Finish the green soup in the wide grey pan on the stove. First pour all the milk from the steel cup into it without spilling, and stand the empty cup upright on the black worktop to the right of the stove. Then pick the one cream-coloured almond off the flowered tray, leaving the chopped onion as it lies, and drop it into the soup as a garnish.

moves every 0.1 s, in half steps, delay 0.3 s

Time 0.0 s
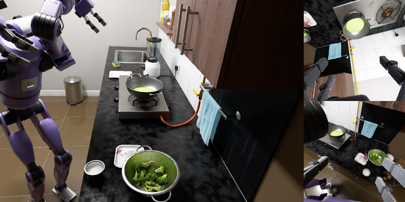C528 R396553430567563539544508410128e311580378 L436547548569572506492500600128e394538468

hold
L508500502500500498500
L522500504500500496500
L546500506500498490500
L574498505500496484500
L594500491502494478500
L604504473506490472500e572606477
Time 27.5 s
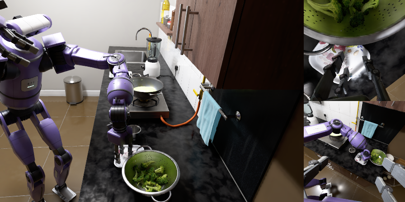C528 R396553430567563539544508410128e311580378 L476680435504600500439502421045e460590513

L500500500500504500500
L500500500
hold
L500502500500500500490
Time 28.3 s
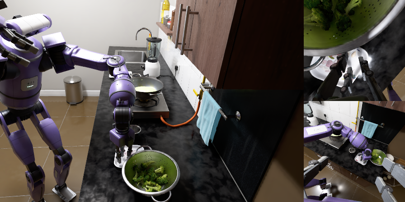C528 R396553430567563539544508410128e311580378 L476681435500600500429500430026e459592513

L500512500
L500510500
L500510500
L500510500
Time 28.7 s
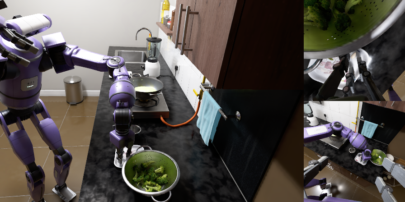C528 R396553430567563539544508410128e311580378 L476683435500600500429500430016e459593513

L500510500
L500500500
hold
hold
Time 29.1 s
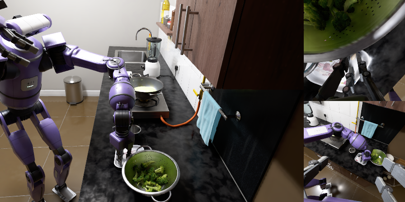C528 R396553430567563539544508410128e311580378 L476685435500600500429500430016e459594512

hold
hold
hold
L502502500
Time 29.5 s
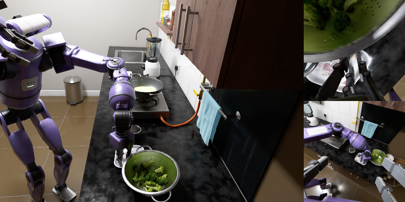C528 R396553430567563539544508410128e311580378 L476685435500600500429500430016e459594512

L502502500500500500492
hold
hold
hold
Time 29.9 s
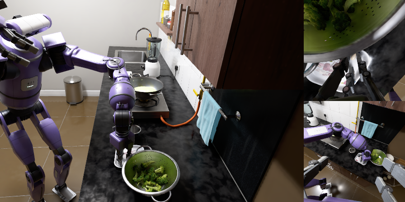C528 R396553430567563539544508410128e311580378 L476685435500600500429500430016e459594512

L500502500
hold
hold
L500496500
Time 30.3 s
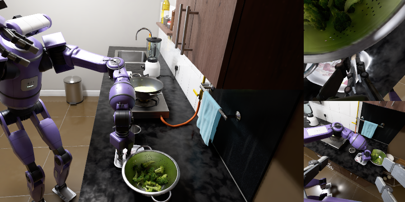C528 R396553430567563539544508410128e311580378 L476685435500600500429500430008e459594512

L500490500
L498478500
L498468502
L496462502
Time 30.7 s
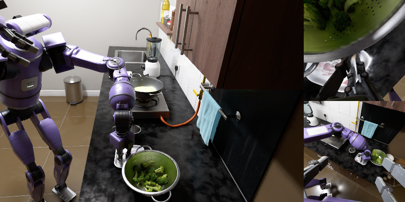C528 R396553430567563539544508410128e311580378 L476684435500600500429500430008e459594512

L494464504
L496480504
hold
hold
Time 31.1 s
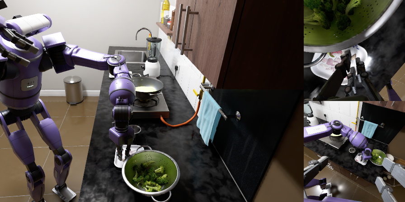C528 R396553430567563539544508410128e311580378 L475676436500600500429500430008e460590515

hold
L500488504
L502472508500498500500
L504448516498490500500
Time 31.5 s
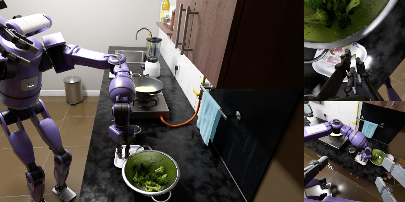C528 R396553430567563539544508410128e311580378 L475676436500600500429500430008e460589515

L504430524496480500500e508450542
L504414528494474500500
L504406532494470500500
L506406538494470500500
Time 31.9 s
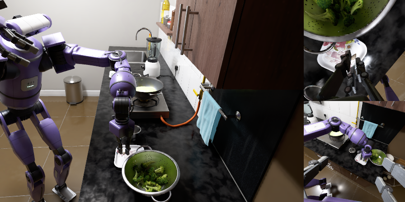C528 R396553430567563539544508410128e311580378 L476663440501600498436499423008e462583521

L508408544496470498500
L511412552496468498500e499452564
L511416558494468498500e493450570
L513424566494470498500
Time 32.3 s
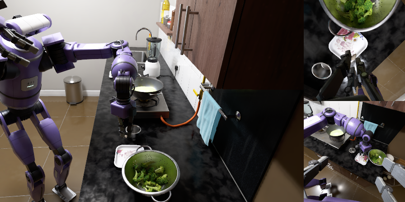C528 R396553430567563539544508410128e310580378 L477645447503600494453496412008e463572534

L513436576496470498500
L515440582496470496500
L515454590496470496500
L517464594496468498500
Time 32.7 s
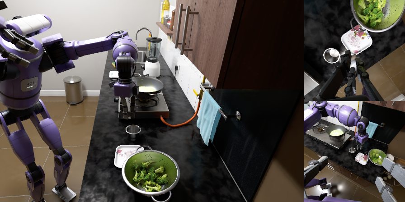C528 R396553430567563539544508410128e311580378 L480627464508599490478492403008e461563551

L519472596498468498500
L519482598498470496500e469494586
L517490600498470494500e463494586
L517494602498468494500
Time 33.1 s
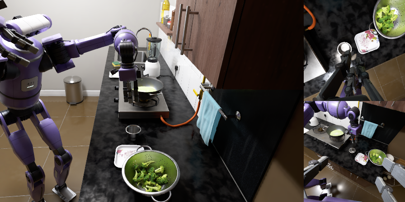C528 R396553430567563539544508411128e311580378 L483620482512599489499489401008e456561571

L517500602498468496500
L517500600498470496500
L519500600498470494500
L517500602498470494500
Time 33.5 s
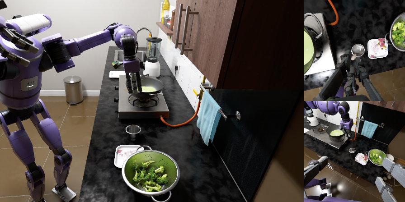C528 R396553430567563539544508411128e311580378 L487618507520598490524485404008e447561590

L517500602500468494500
L517500602500468494500
L517506600500470494500
L517516598500470494500e450512544
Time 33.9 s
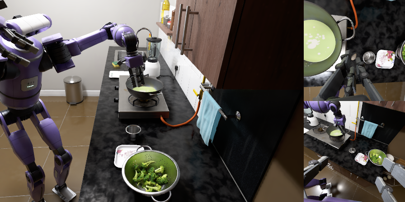C528 R396553430567563539544508411128e311580378 L491618527526596493543482411008e435563605

L517530594502468494500e456514538
L515548582502470494500
L513562566502472494500
L508562546502480496500
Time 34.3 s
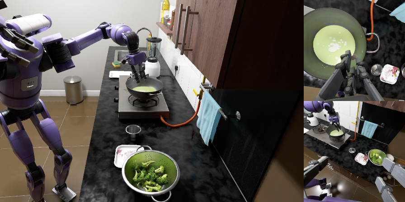C528 R396553430567563539544508410128e310580378 L495623550532595501564479426008e424566615

L504554528500490498500
L502542518
L500530510
L500514504
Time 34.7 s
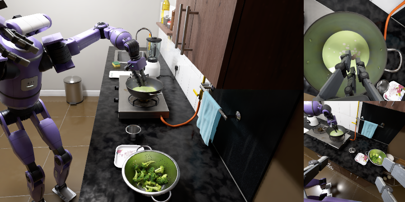C528 R396553430567563539544508410128e310580378 L496636560533594505572478434008e420566618

L500504500
hold
hold
L500500500500500500524
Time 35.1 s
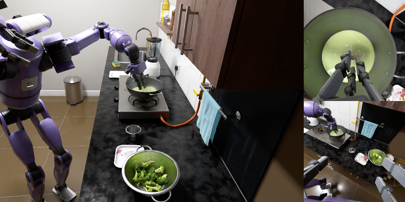C528 R396553430567563539544508410128e310580378 L496639561534594505572478434008e420565618

hold
hold
hold
hold
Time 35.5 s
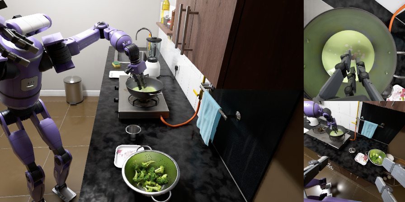C528 R396553430567563539544508410128e310580378 L496639561534594505572478434009e420565618

hold
L500494500500500500508
L498482500
L496462498500500500525
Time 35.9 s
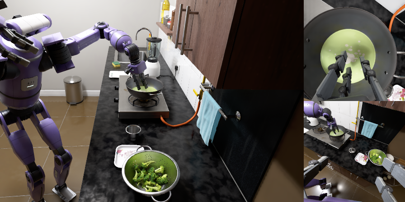C528 R396553430567563539544508410128e310580378 L496639561533594505572478434034e420565618

L492440494e494506504
L490424482500500500540e502506500
L492416466500500500532e516498490
L496422454500500500540e530494480
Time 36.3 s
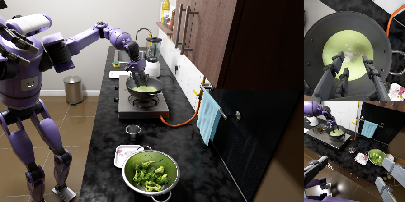C528 R396553430567563539544508410128e311580378 L495631560534594505572478434064e418566619

L497436446502500500526e540494472
L499452450502500500518
L500472464
L500486480
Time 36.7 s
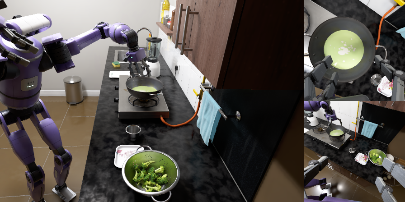C528 R396553430567563539544508410128e311580378 L494613550534594505571478434122e424565616

hold
hold
hold
hold
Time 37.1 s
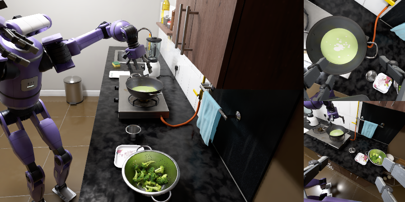C528 R396553430567563539544508410128e311580378 L494610546534594506572478434128e428564612

hold
L500500500
hold
hold
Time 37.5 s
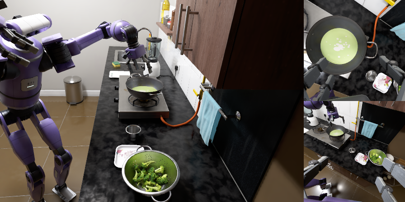C528 R396553430567563539544508410128e311580378 L494610546534594506572478434128e428564612

hold
hold
hold
hold
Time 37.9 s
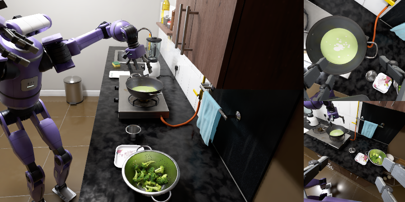C528 R396553430567563539544508410128e311580378 L494610546534594506572478434128e428564612

hold
hold
hold
hold
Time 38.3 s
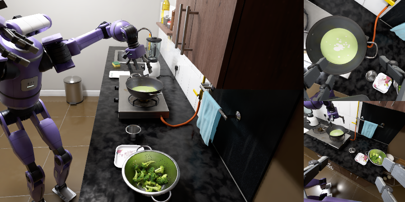C528 R396553430567563539544508410128e311580378 L494610546534594506572478434128e428564612

hold
hold
hold
hold
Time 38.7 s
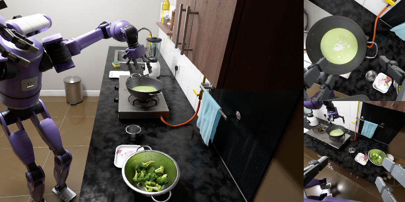C528 R396553430567563539544508410128e311580378 L494610546534594506572478434128e428564612

done
